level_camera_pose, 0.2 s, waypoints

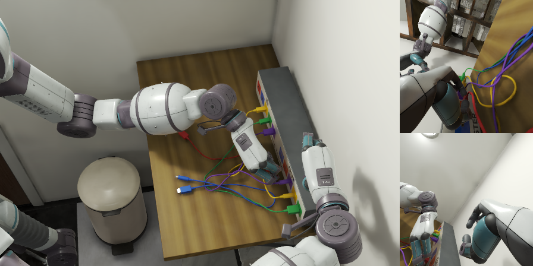R 247 981 632, 3 73 69, -4 -68 73, 8, tips 24 38 133, 26 79 135, 9 55 93. L 199 1157 708, 68 73 -2, -19 21 96, 1, tips 24 -43 133, 27 -72 135, 9 -56 78. Base. Camera 1205, -1 81 59, 100 1 0
R562745408503573569496432573008t500500500i500500500m500500500 L550789427568573498481521596001t500500500i500500500m500500500 B500500500

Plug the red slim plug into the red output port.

R562745408503573569496432573009t500500499i500501500 L551789427566575499482518597000t500495498i501504498
